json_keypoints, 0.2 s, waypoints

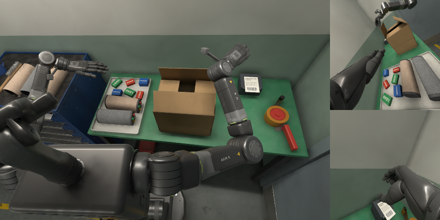R 577 -515 331, 63 -16 -76, 45 -72 53, 42, tips 15 18 124, 21 75 125, 4 75 125, -13 76 122, -27 78 109. L 549 213 249, 3 -27 -96, -12 95 -27, 29, tips 56 -104 74, 27 -144 97, 5 -153 102, -18 -145 97, -40 -123 85. Base. Camera -99 -290 945, 53 12 -84, 4 -99 -12
{"right": {"points": [500.7, -495.8, 421.8, 562.8, -493.2, 314.6, 590.7, -537.6, 347.6], "thumb": [15.0, 18.2, 124.2], "index": [21.2, 74.9, 125.4], "middle": [3.8, 75.4, 125.2], "ring": [-12.6, 76.2, 121.7], "little": [-27.3, 78.0, 109.3]}, "left": {"points": [544.9, 245.0, 364.1, 545.8, 236.0, 241.9, 552.0, 189.0, 255.4], "thumb": [55.6, -104.1, 74.1], "index": [27.2, -143.5, 96.5], "middle": [4.5, -153.3, 102.0], "ring": [-18.0, -144.6, 96.9], "little": [-39.6, -123.1, 85.4]}, "base": [0.0, 0.0, 0.000]}

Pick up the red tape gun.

{"right": {"points": [488.4, -547.4, 396.7, 539.0, -544.8, 283.5, 561.9, -596.5, 309.7], "thumb": [15.2, 17.9, 124.4], "index": [21.2, 75.0, 125.4], "middle": [3.9, 75.5, 125.2], "ring": [-12.6, 76.1, 121.7], "little": [-27.1, 77.9, 109.5]}, "left": {"points": [544.9, 245.0, 364.1, 545.7, 235.9, 241.9, 551.9, 189.0, 255.4], "thumb": [55.6, -104.5, 74.1], "index": [27.1, -143.4, 96.7], "middle": [4.5, -154.0, 101.4], "ring": [-18.1, -144.7, 96.8], "little": [-39.5, -123.1, 85.4]}, "base": [0.1, 0.1, 0.000]}
